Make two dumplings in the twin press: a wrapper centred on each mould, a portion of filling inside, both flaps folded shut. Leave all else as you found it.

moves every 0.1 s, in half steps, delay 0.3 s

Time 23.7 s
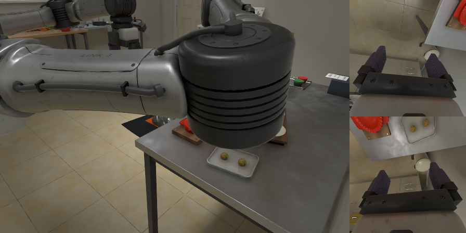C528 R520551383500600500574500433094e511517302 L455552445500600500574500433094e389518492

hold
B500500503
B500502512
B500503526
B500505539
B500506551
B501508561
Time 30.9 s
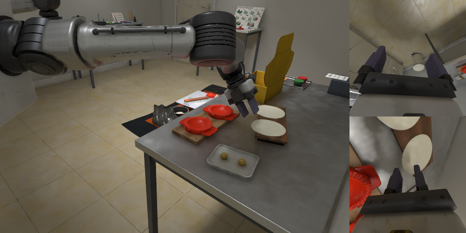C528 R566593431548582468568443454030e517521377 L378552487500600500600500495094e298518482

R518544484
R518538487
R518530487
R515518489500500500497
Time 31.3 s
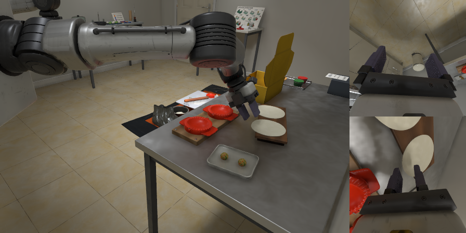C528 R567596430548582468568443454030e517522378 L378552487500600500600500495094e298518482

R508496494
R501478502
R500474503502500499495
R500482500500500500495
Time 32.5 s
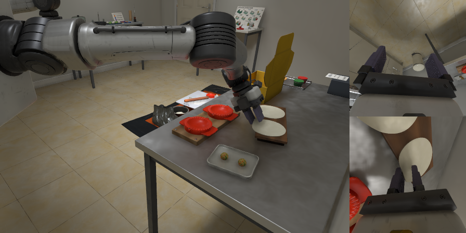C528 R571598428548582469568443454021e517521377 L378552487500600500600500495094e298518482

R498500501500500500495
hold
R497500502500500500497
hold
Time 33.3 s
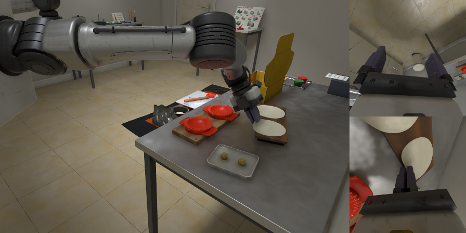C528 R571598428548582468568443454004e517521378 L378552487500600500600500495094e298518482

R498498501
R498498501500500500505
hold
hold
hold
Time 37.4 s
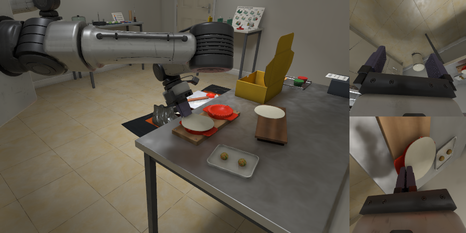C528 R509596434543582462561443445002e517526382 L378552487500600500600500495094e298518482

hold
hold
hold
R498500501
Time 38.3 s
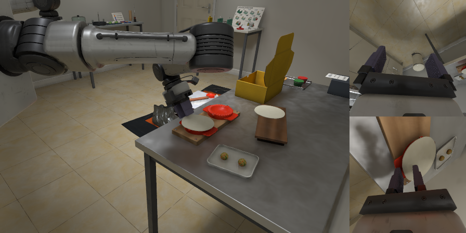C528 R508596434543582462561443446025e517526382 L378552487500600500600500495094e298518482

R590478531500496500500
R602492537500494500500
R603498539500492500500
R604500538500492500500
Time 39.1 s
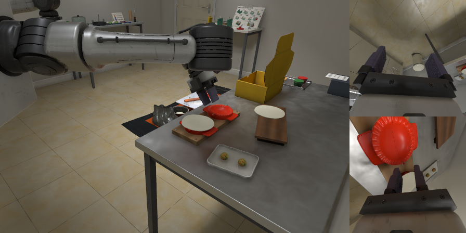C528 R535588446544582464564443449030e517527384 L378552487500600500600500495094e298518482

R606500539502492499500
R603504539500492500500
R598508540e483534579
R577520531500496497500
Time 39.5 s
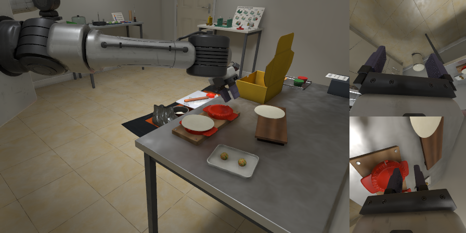C528 R553588453546582466566443451030e517533391 L378552487500600500600500495094e298518482

R550528521
R523524508
R508512501
hold
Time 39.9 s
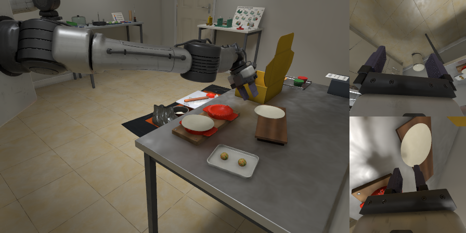C528 R575589461547582468568443454030e514540406 L378552487500600500600500495094e298518482

hold
R506518498
R514538495498500501500
R517546490
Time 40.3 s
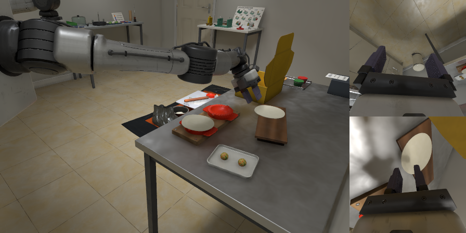C528 R578593462548582468568442454030e512542409 L378552487500600500600500495094e298518482

R519538489
R518528487
R515518489500500500497
R508496494
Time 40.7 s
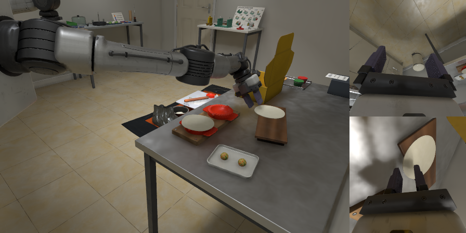C528 R581599461548582468568442455030e511544412 L378552487500600500600500495094e298518482

R501478502502500499495
R501474502
R500482500500500500500
R502490499498500501496
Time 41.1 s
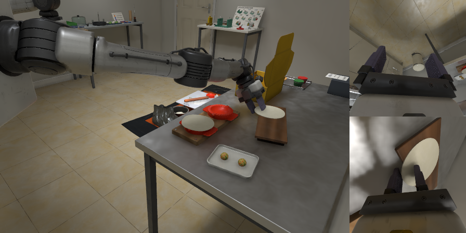C528 R584602459547582467568442455030e510546413 L378552487500600500600500495094e298518482

R500494500
hold
hold
hold
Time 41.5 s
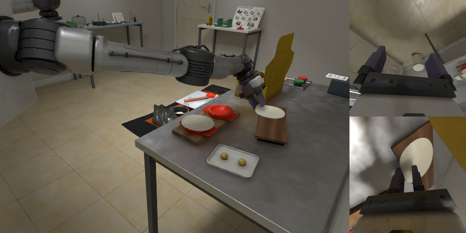C528 R584598459548582468568442455021e511544412 L378552487500600500600500495094e298518482

R500500500500500500497
hold
R500500500500500500497
R498500501
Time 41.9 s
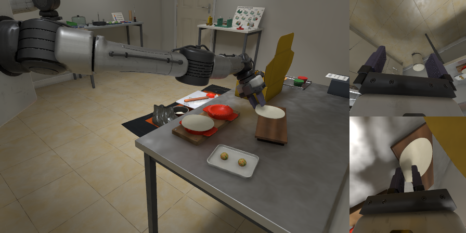C528 R584598459548582468568442455018e511544412 L378552487500600500600500495094e298518482

R498500501500500500495
R498500501
R497500500500500500497
R496500501
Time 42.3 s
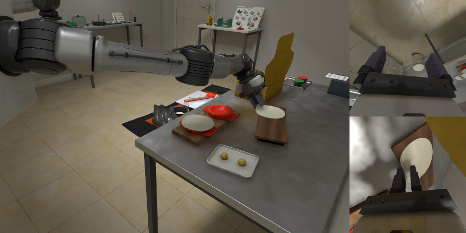C528 R584598459548582468568442455011e511544412 L378552487500600500600500495094e298518482

R498500501500500500497
hold
R498498501
R498498501
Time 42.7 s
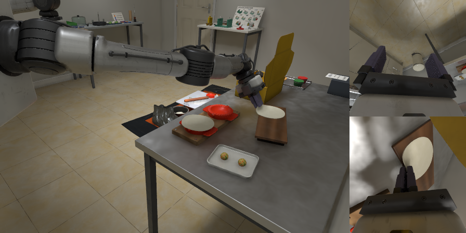C528 R583598459548582468568442455002e511544411 L378552487500600500600500495094e298518482

hold
R500500500500500500505
hold
R500500500
hold
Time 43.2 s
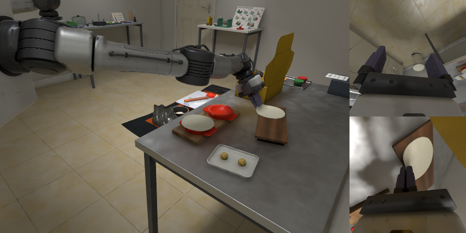C528 R583598459548582468568442455002e511544411 L378552487500600500600500495094e298518482

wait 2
R503470498
R508438494
R514408492
R513396488
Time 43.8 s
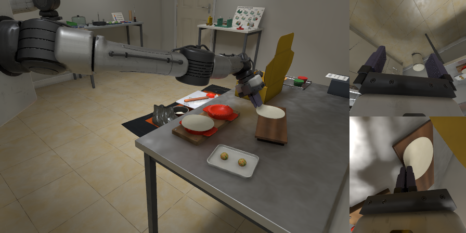C528 R583598460548582468568442455002e511544411 L378552487500600500600500495094e298518482

R501394477500504500500
R483406463500508500500
R454442444500510500500
R429476430500512500500
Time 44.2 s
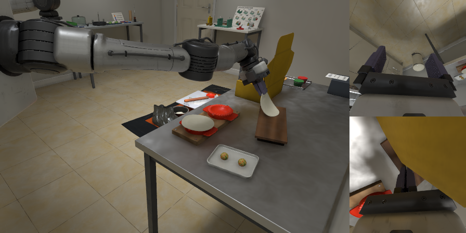C528 R585581458548582468568442455002e513538408 L378552487500600500600500495094e298518482

R413500422498514501500
R408512428500514503500
R410532462500510503500
R414552498501508502500
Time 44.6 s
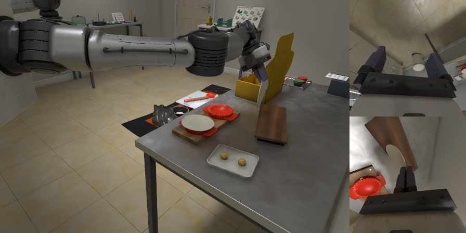C528 R577568448546582465565442450002e517530392 L378552487500600500600500495094e298518482

R422568532
R431570551
R440564554498500501500
R445556550
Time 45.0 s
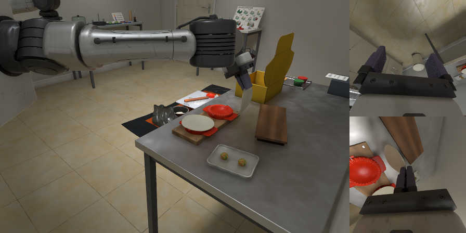C528 R559573439543582462561442446002e517522379 L378552487500600500600500495094e298518482

R450548544
R452544543
R457536539
R462532536e495520534
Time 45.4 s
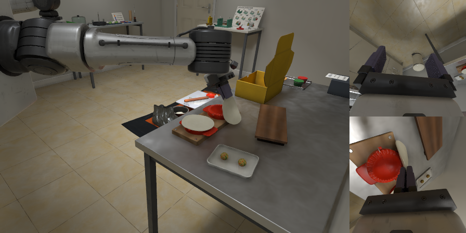C528 R546586449543582461561442446002e517530388 L378552487500600500600500495094e298518482

R468524528
R477516522
R483510515
R490506510
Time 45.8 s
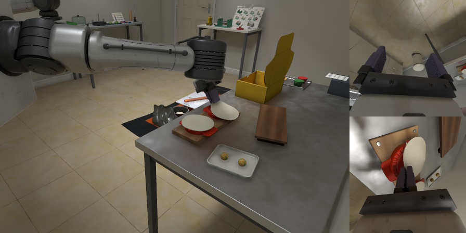C528 R537594457543582461561442446002e516536396 L378552487500600500600500495094e298518482

hold
hold
R500500500
hold
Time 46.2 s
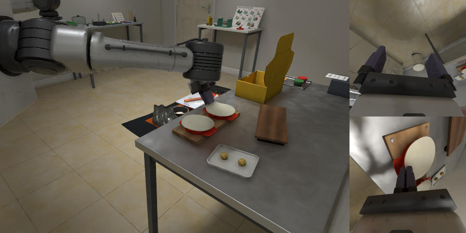C528 R533596460543582461561442445002e515538399 L378552487500600500600500495094e298518482

R498500501500500500523
hold
hold
hold
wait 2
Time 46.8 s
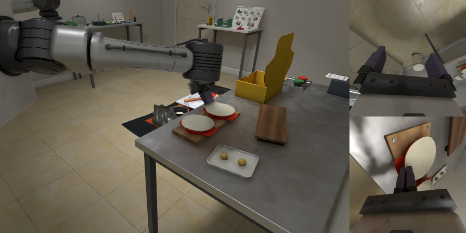C528 R533597461543582461561442446002e515538399 L378552487500600500600500495094e298518482

hold
R496496505
R490490510500500500511
R489472498501500502500
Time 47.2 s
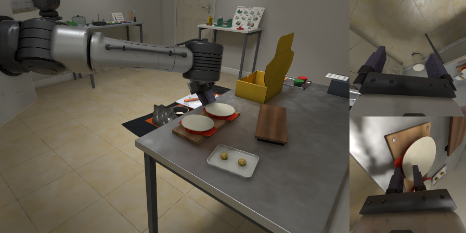C528 R533596461543582461561443446025e515538400 L378552487500600500600500495094e298518482

R496454474502500503500
R504458438506498508500
R507476408512494516500
R507492391515492521500
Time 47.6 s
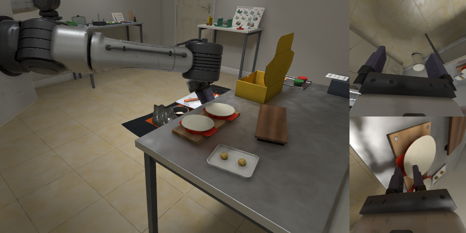C528 R531594462542582462561443445025e515537400 L378552488500600500600500495094e298518482

R505500385517492523500
R505502388517492523500e481420383
R504502390518492524500e471426385
R506502389518494524500e464438393
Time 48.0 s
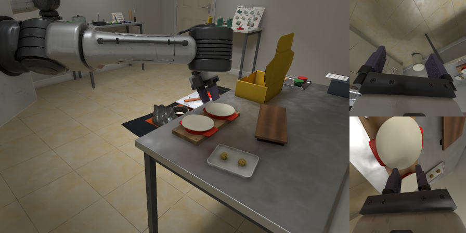C528 R532588445536588469568453444036e517525381 L378552487500600500600500495094e298518482

R506500386517494523500
R505500388517492523500
R503502389517492523500
R504506390517494523500e448482412
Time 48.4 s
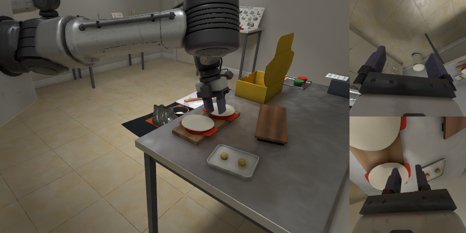C528 R534589422522596482578472443036e512509358 L378552487500600500600500495094e298518482

R504514393517494523500e450498418
R504528418512494516500
R502542449
R500536480
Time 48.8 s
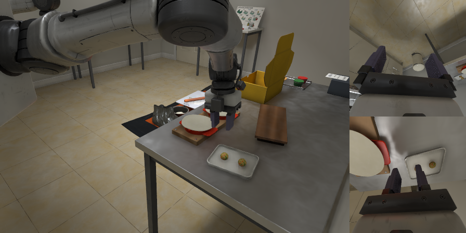C528 R535589399507600495583491445036e502501338 L378552487500600500600500495094e298518482

hold
R502502499
hold
hold
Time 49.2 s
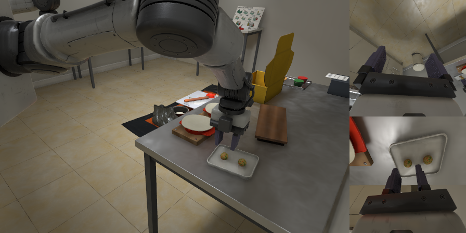C528 R535596387500600500585500447036e498503331 L378552487500600500600500495094e298519482

hold
R500522503
R498542501500502500497
R498548501
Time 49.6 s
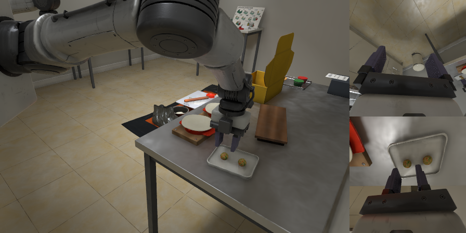C528 R535596387500600500585500447036e498503331 L378552487500600500600500495094e298519482

R498536501
R500524500500500500496
R500514500
R500506500500500500497
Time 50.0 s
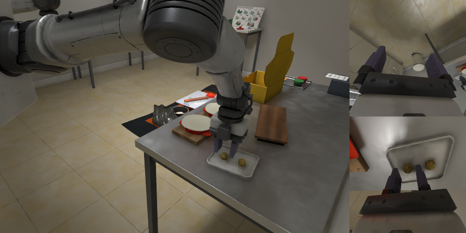C528 R535602387500600500585500447036e500506334 L378552487500600500600500495094e298519482

R500502500
R500500500500500500497
hold
R500500500500500500497
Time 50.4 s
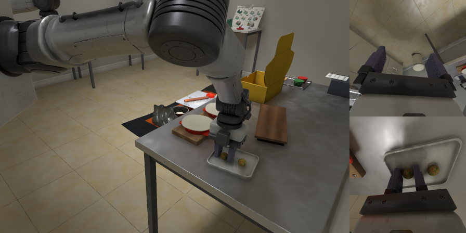C528 R535606387500600500585500447028e501507335 L378552487500600500600500495094e298519482

hold
R500500500500500500497
hold
hold
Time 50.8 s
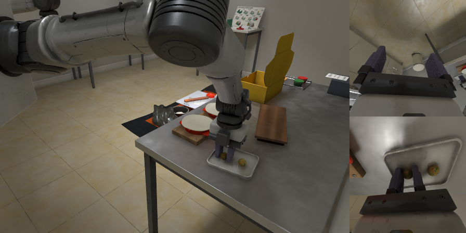C528 R535606387500600500585500447023e501507335 L378552487500600500600500495094e298519482

R500476500
R500452503e483484480
R493428515e480478480
R485422533
R472440563
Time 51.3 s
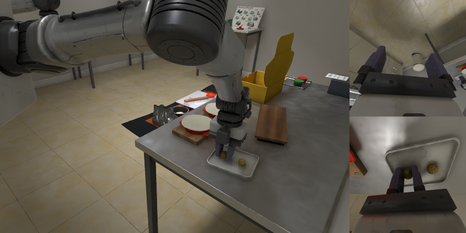C528 R535605387500600500585500447022e501506335 L378552487500600500600500495094e298519482

R462468590
R454488603
R454496603e538522556
R455504602e540530558
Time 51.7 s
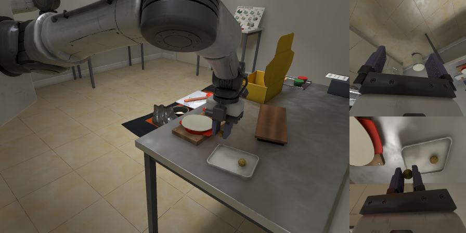C528 R531590396500600500585500447022e498502333 L378552487500600500600500495094e298519482

R456512596e539532563
R465526578e534534560
R476536555e525530548
R488538528
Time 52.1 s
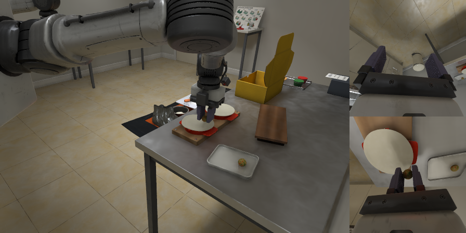C528 R522590417500600500585500447022e506505344 L378552487500600500600500495094e298518482

R494530509500500500514
R500516500
R502508499
hold
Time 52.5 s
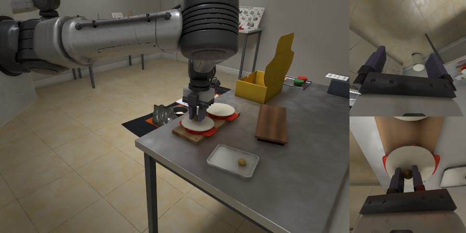C528 R517596427500600500585500447022e511511355 L378552487500600500600500495094e298518482

hold
hold
hold
hold
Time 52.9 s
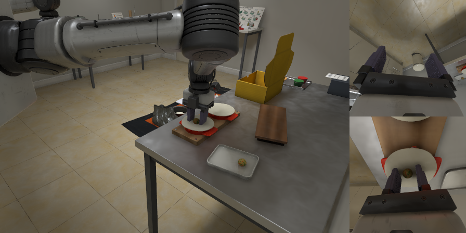C528 R517598427500600500584500446036e512512356 L378552487500600500600500495094e298518482

R500484500
R500468497
R513458481
R527458458
R544470431500502500500
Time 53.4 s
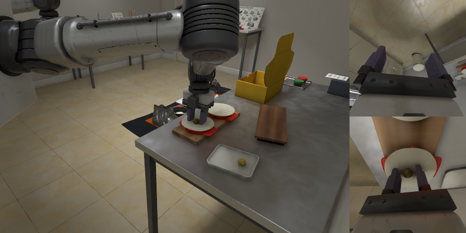C528 R517597427500600500585500447036e512511356 L378552487500600500600500495094e298518482

R555486413500506500500
R560498402500506500500e465480439
R560500402500506500500
R560500402500506500500
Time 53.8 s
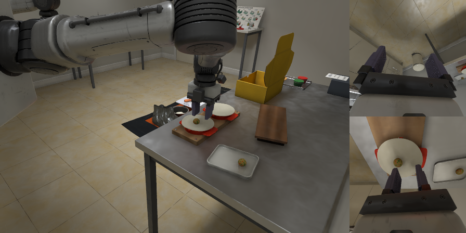C528 R522589419500600500584500446036e508506348 L378552487500600500600500495094e298518482

R561500404500506500500
R560508406500506500500
R555518413
R539532434499504498500e494522482
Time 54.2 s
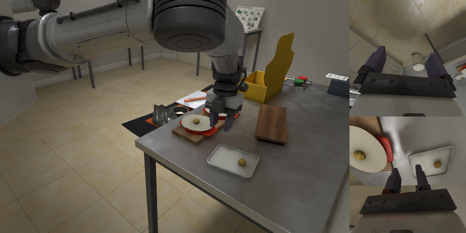C528 R534589399500600500582500442036e501503336 L378552487500600500600500495094e298518482

R521542465e502524493
R507532490
R502512499
hold
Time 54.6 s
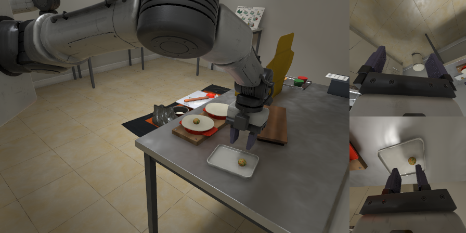C528 R546592382500600500580500440036e498504330 L378552487500600500600500495094e298518482

hold
R500522497
R500542497500498500497
R502546499
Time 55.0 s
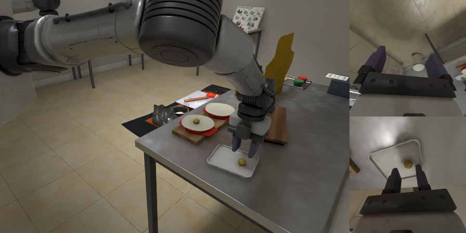C528 R546596380500600500580500439036e498506331 L378552487500600500600500495094e298518482

R500536500
R500524500
R500514500500500500496
R500506500500500500497
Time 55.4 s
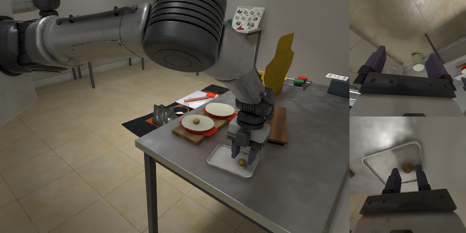C528 R547603380500600500580500440036e500509332 L378552487500600500600500495094e298518482

hold
R500500500500500500497
hold
R500500500500500500497
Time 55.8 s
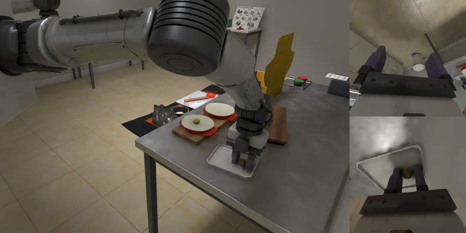C528 R547606380500600500580500440030e501510334 L378552487500600500600500495094e298518482

hold
R500500500500500500497
hold
hold
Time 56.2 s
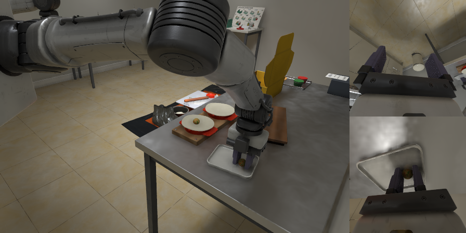C528 R547606380500600500580500440024e501510334 L378552487500600500600500495094e298518482

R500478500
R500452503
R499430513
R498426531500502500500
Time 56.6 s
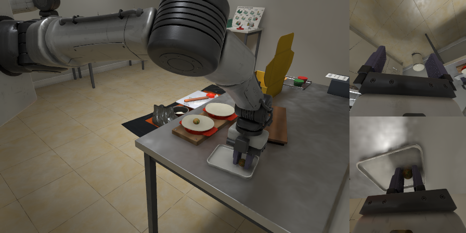C528 R547606380500600500580500440023e501510334 L378552487500600500600500495094e298518482

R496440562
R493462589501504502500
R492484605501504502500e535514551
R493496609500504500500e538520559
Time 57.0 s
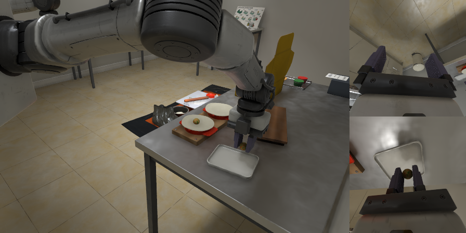C528 R546592384500600500580500440023e499505332 L378552487500600500600500495094e298518482

R492500608500504500500e539526563
R493500606500504500500
R493500609500504500500
R492502608500504500500
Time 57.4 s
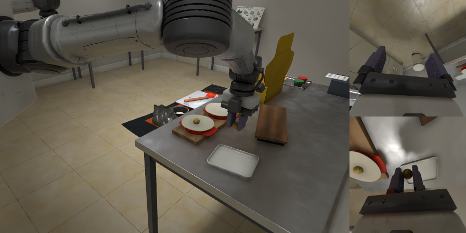C528 R545589405500600500578500437023e505506341 L378552487500600500600500495094e298518482

R492500608502504499500
R492500608502504499500
R492504605500504500500
R495512598
